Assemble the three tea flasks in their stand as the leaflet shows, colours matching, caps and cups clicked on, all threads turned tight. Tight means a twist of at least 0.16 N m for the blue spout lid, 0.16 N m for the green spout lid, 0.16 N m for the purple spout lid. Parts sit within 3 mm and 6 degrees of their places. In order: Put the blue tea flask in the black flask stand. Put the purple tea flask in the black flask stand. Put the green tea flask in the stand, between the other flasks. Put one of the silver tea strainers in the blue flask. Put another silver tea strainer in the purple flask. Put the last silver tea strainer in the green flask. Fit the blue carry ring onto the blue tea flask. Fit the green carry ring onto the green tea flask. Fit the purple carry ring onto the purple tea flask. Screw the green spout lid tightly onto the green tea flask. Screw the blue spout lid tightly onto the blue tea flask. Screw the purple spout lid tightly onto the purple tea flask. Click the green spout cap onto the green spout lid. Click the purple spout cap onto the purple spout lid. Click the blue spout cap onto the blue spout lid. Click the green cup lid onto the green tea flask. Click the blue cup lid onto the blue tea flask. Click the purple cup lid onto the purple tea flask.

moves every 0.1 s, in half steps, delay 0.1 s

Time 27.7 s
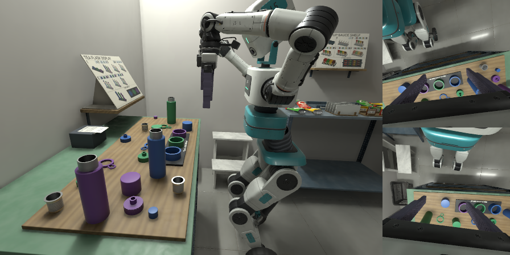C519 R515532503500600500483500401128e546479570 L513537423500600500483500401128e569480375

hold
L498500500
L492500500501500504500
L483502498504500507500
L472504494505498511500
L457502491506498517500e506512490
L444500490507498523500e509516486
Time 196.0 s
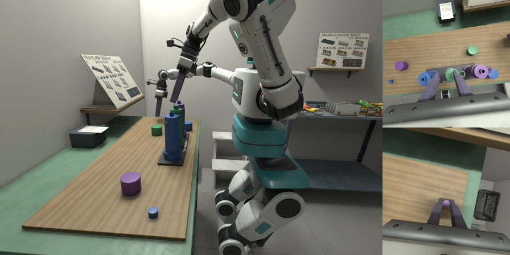C519 R442584549482598501503500600024e526511568 L477537439468595502507500600045e524463370

R560428399e518458498 L454510383499502488500
R558428401 L449530380497500488500
R558428401 L450540384497500488500
R560428399500502498500 L460546382497500488500
R559428397 L473554379497500488500e503564428
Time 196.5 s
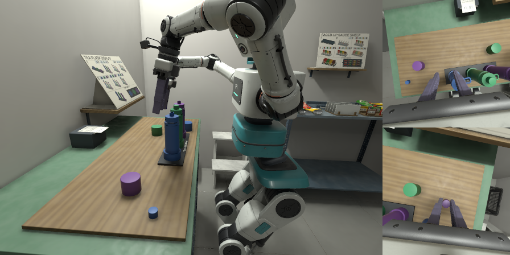C519 R459564521482598501504500600024e531500567 L466543407480598503508499600045e524475347

R559428397 L492558381497502488500e515568427
R559430397498502498500 L507562382498502490500e524576425
R559434397 L519564383496500491500e534576429
R556440402 L526566386496500491500e537580437
R546460420499500496500 L529570389497500488500e543580443
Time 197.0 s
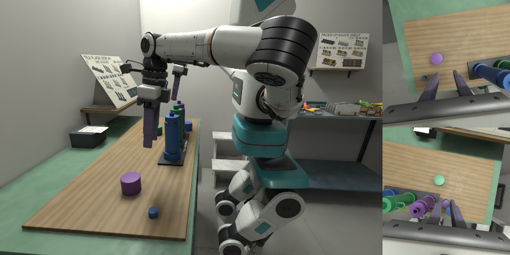C519 R475545494481598501506500600024e529486557 L467560374490599501509500600045e529495326

R531480444 L527574392497500488500
R516492470 L519578400498502490500
L511578412498502492500
L504568436497500495500
L500552463497500497500e503524495
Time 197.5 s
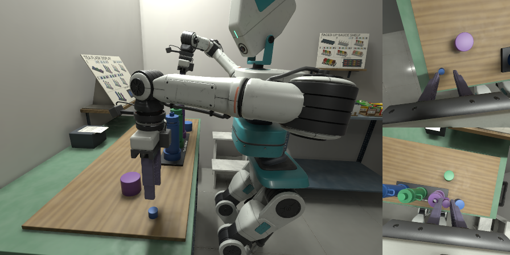C519 R481541484483599501506500600024e527480550 L472582346499600501510499599045e541515315

L499528486e500516498
L499510496
L500500500
hold
R499500496
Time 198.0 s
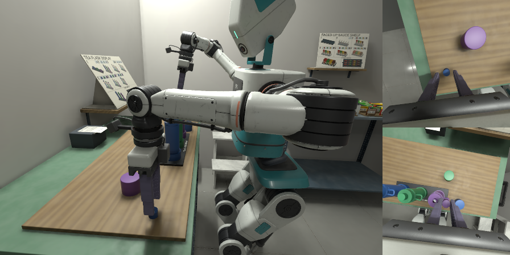C519 R481541484483599501506500600024e527480550 L472586344500600500510500599045e541517314

R500502480
R500504463e490484472
R500504461e489484468
R501502465
R501504475
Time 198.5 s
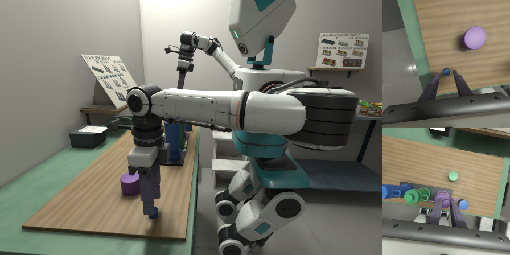C519 R481542476483599501506500600024e525477543 L472586344500600500510500599045e541517314

R501504485
hold
R500504498
R500508500
R500510500
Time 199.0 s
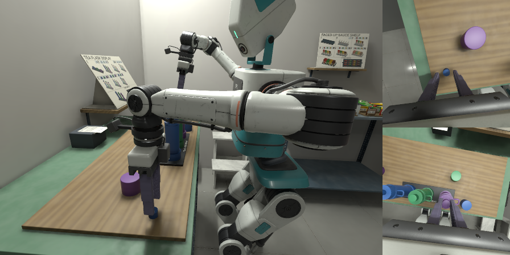C519 R481543474483599501506500600024e524477542 L472586344500600500510500599045e541517314

R500506500
hold
hold
R500508500
R500516500
